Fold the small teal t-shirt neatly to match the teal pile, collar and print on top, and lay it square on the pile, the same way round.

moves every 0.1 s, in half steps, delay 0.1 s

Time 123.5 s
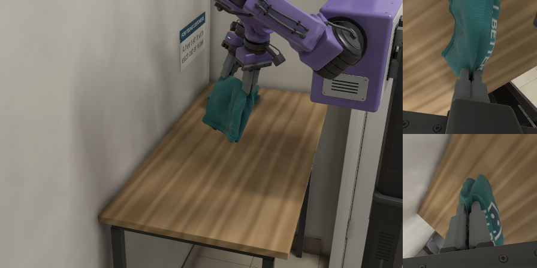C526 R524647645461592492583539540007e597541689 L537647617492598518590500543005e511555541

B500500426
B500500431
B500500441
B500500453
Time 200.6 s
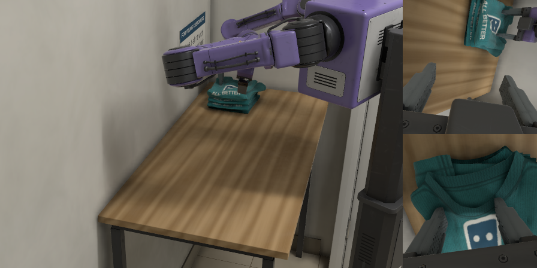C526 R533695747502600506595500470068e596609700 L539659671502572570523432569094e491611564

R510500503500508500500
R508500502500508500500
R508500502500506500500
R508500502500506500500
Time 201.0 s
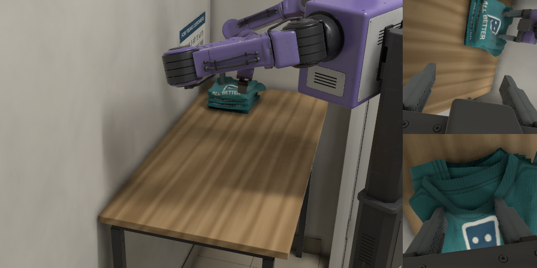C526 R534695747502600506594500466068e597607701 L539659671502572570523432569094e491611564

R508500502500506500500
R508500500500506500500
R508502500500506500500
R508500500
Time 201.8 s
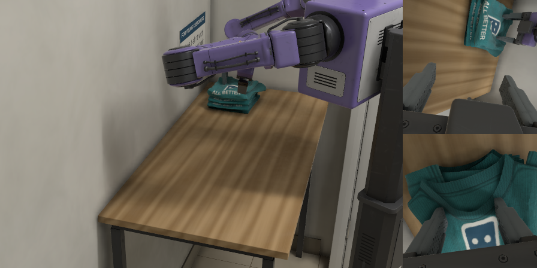C526 R536695747502600506592500461068e599604703 L539659671502572570523432569094e491611564

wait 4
R502500501500502500500
hold
R504500499
R506500500500502500500
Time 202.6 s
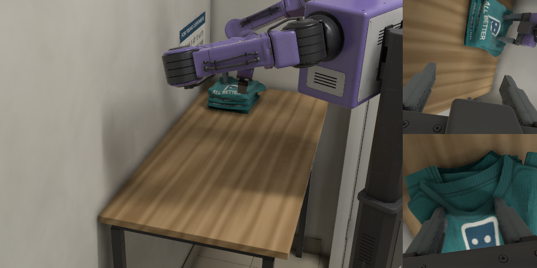C526 R537695748502600506592500460068e599604704 L539659671502572570523432569094e491611564

R508500500
R508500500500502500500
R508500500500502500500
R506500500
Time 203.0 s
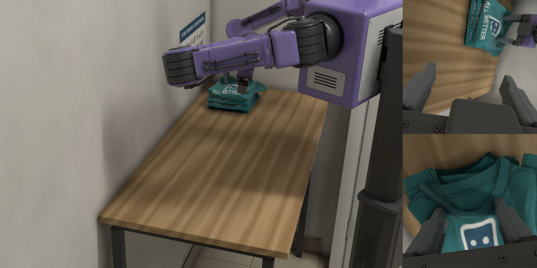C526 R538695748503600506591500460068e600603705 L539659671502572570523432569094e491611564

R509500498500504500500
hold
R509500498
R508500500500502500500
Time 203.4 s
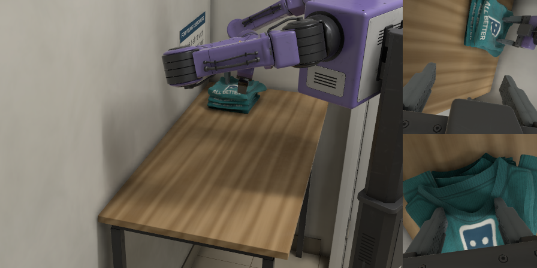C526 R539695747503600506591500458068e601601706 L539659671502572570523432569094e491611564

R508500500
R506500500500502500500
hold
R502500501
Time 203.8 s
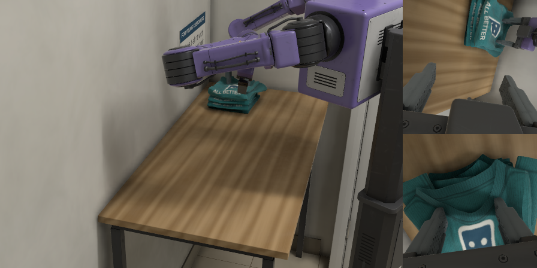C526 R540695747502600506590500457068e602600706 L539659671502572570523432569094e491611564

hold
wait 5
R500498500
R500492500
R500482500
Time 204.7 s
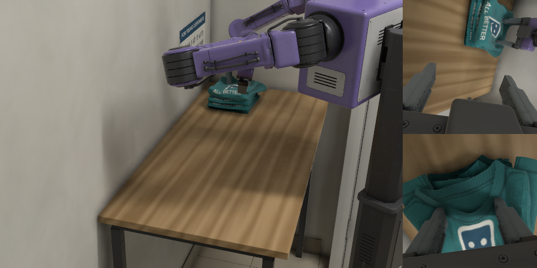C526 R540695747503600506590500457068e602600706 L539659671502572570523432569094e491611564

R501472498e508482510
R501466498500500500503
R501460498502498499500
R500456500507498498503
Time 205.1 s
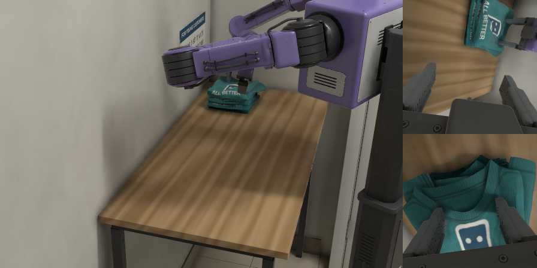C526 R540690747503600506590500457071e604596708 L539659671502572570523432569094e491612564

R500454500512496495500
R500450500514496493503
R499448498514494493500
R499444498514494493503
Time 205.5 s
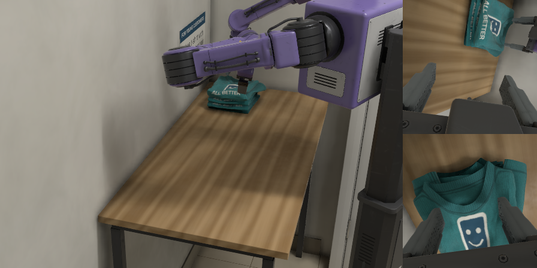C526 R540684747505599511591500459077e604591708 L539659671502572570523432569094e491612564

R499444498514494493500
R499444496516494494503
R499444496516494494500
R497444495516494494503
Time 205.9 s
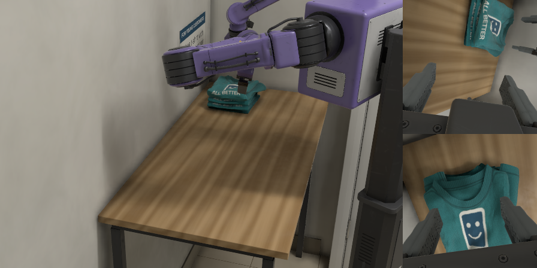C526 R540676747507598519592501462083e603583706 L539659671502572570523432569094e491612564

R498444493514494493500
R498446493514494493503
R498448493514496493500e499464487
R496452493514496495500
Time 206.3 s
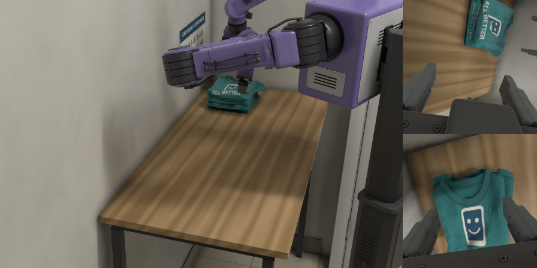C526 R539667746510596527594501465089e603576704 L539659671502572570523432569094e491612564

R496456491512496495500
R496458493512496495504
R496462491510496494500
R496464493509496496500
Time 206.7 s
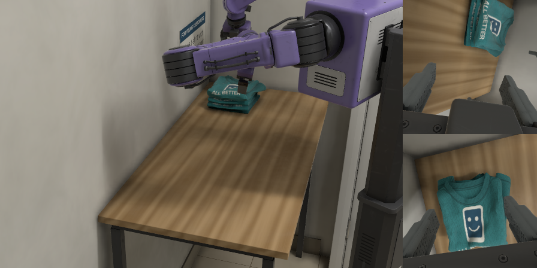C526 R539661745512593534594500467093e603571702 L539659671502572570523432569094e491611564

R498470491507496496500
R498474493507498498500
R499482496
hold
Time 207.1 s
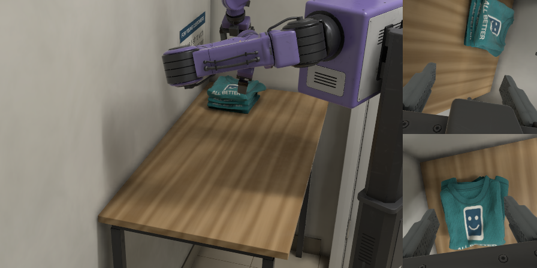C526 R538656744513592538595500468093e602568700 L539659671502572570523432569094e491611564

hold
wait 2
R500502494
R499504489
R500506484
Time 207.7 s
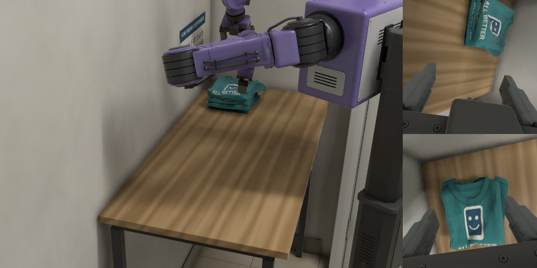C526 R538655743513591538595500468093e602567699 L539659671502572570523432569094e491611564

R501508482
R499510479
R500512477
R500514475498500501500
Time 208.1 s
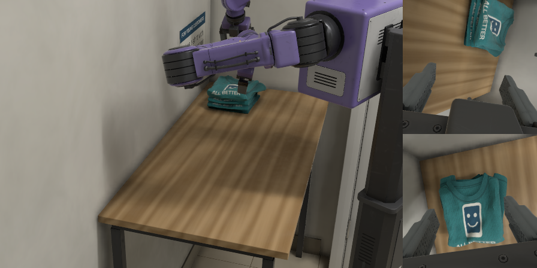C526 R538656740513591539595500468093e602566698 L539659671502572570523432569094e491611564

R500516475496498501496
R499518473
R499520473493500502496
R499524471491500502500
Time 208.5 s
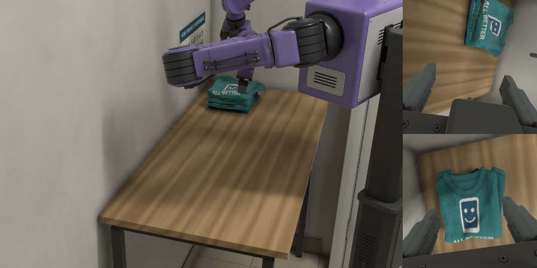C526 R538658737512592537595500469089e602566698 L539659671502572570523432569094e491611564

R499526473491500504494
R499528471489500503500
R499530473486500505493
R499532473484500506500
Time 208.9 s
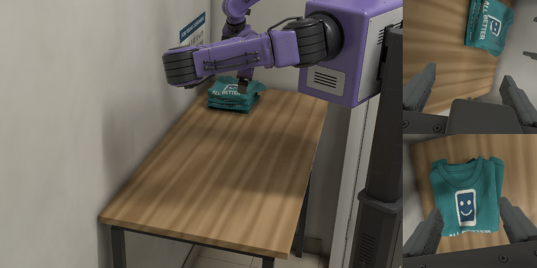C526 R538662733511594533595500469079e601567698 L539659671502572570523432569094e491611564

R499534473482500506491
R499538473480500507500
R499540473478500507491
R498542475475500508500
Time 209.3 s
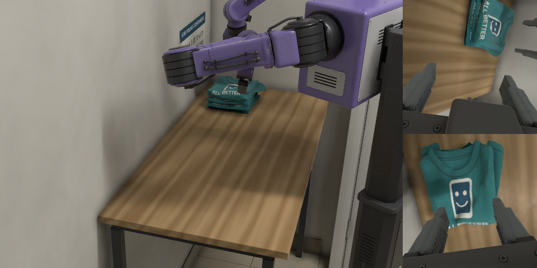C526 R538668728508597523595500469054e603570701 L539659671502572570523432569094e491611564

R498542477475500508492
R499544479475500508500
R499544479477500509495
R499544481480500507500e514542524
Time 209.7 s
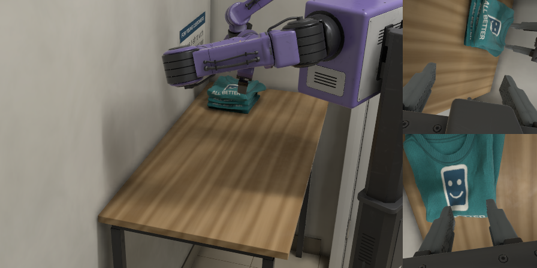C526 R537675724504599511595500469041e604575705 L539659671502572570523432569094e491611564

R498546483482500506500
R499546487486500505500
R499546489491500504500
R500544492
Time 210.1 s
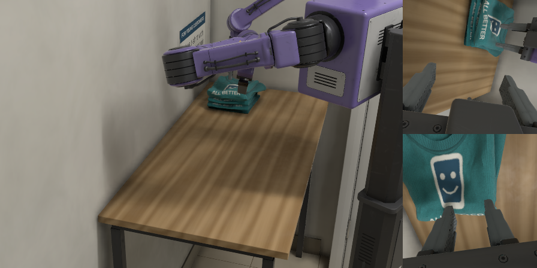C526 R537681722501600502595500469041e606580707 L539659671502572570523432569094e491611564

R500542494
R501540496
R501540496
R501538498
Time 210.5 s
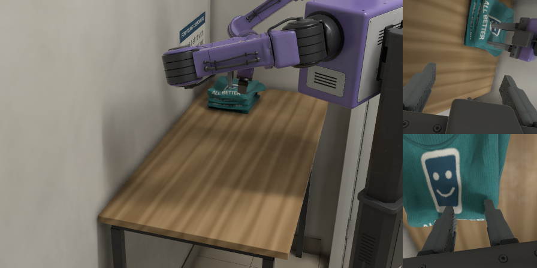C526 R537687721500600500595500469041e605585707 L539659671502572570523432569094e491611564

R501536498
R501534498500500500497
R501530498500500500496
R501522498
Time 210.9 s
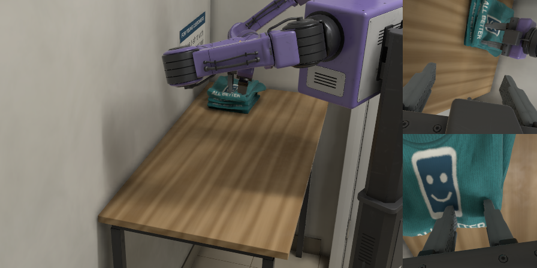C526 R537693721500600500595500469038e603588707 L539659671502572570523432569094e491611564

R500512500
hold
hold
hold
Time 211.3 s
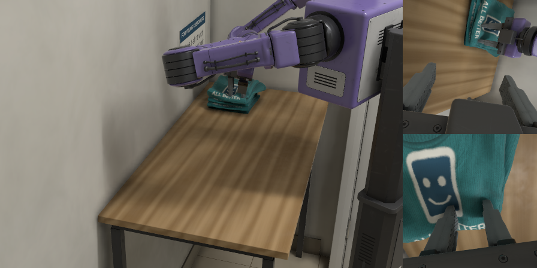C526 R537696721500600500595500469037e602590707 L539659671502572570523432569094e491611564

R500490500500500500503
R500478500
R500464500
R499456502500500500504
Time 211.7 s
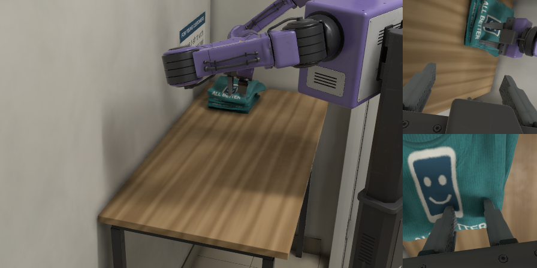C526 R537694721500600500595500469040e603588707 L539659671502572570523432569094e491611564

R501450504502500499500
R500446506507500498512
R502444509511500497500
R501440511516500496511
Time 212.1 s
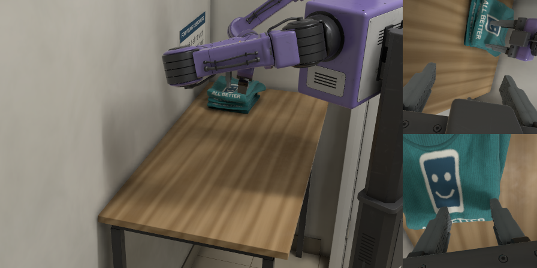C526 R537687721501600502595500469056e604584707 L539659671502572570523432569094e491611564

R503440513518500494500e501454488
R504438516520500493511
R504438517520500493500
R505438520520500493510
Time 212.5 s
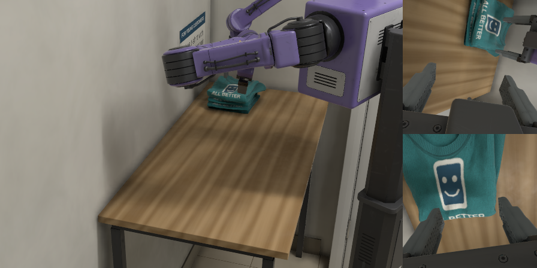C526 R537678723503599511595500469078e604577705 L539659671502572570523432569094e491611564

R504440524520500493500
R504442526518500492506
R503446528518500492500
R503448528516500494500
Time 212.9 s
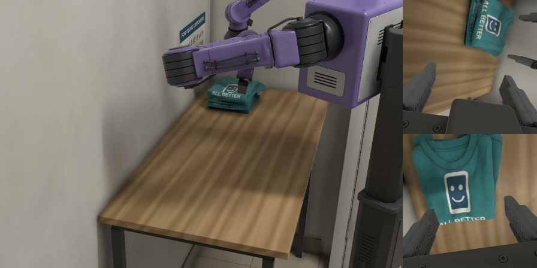C526 R538668727507597521595500469094e604570702 L539659671502572570523432569094e491611564

R505450530516500494500
R506454533516500496500
R506458533514500495500
R504462532514500495500
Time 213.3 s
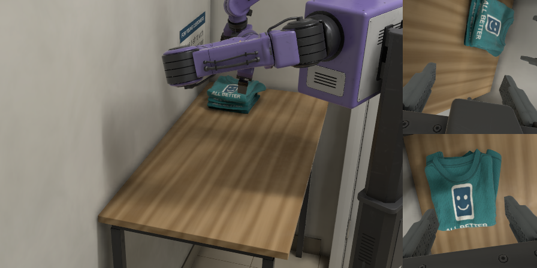C526 R539661732510595530595500469094e603566699 L539659671502572570523432569094e491611564

R504466532511500497500
R505470530509500496500
R505474530509500498500
R505478528507500498500
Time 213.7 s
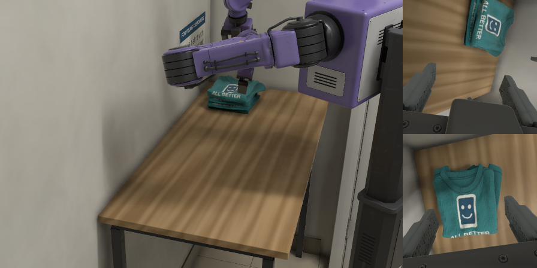C526 R539656736512593535595500469094e604564698 L539659671502572570523432569094e491611564

R504480526507500498500
R503484521
R502488515504500499500
hold
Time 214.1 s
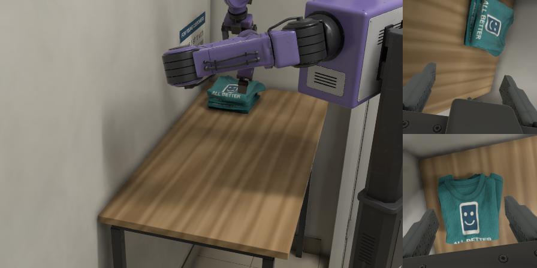C526 R540653740513592538595500469094e604563698 L539659671502572570523432569094e491611564

hold
hold
hold
hold
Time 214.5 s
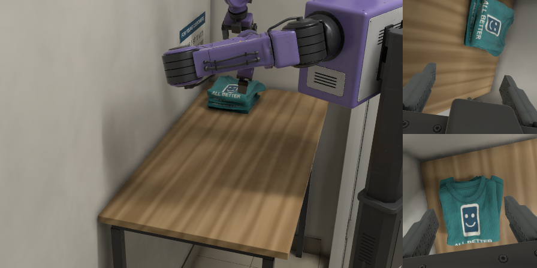C526 R540652741513591539595500469094e604563698 L539659671502572570523432569094e491611564

hold
hold
R500500500
hold
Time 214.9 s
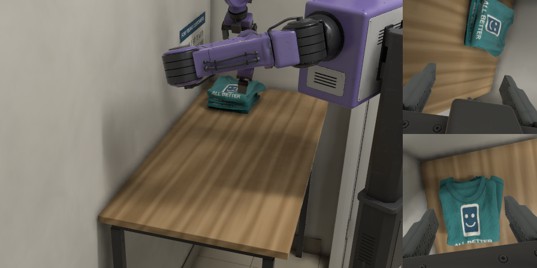C526 R540652741513591539595500469094e604563698 L539659671502572570523432569094e491611564

hold
hold
hold
hold
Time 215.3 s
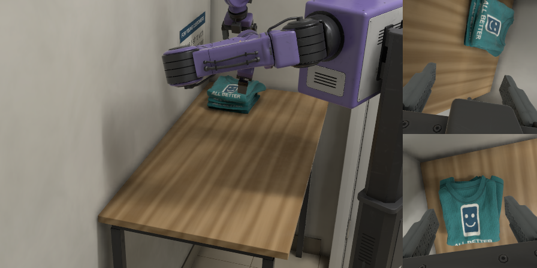C526 R540652741513591539595500469094e604563698 L539659671502572570523432569094e491611564

done
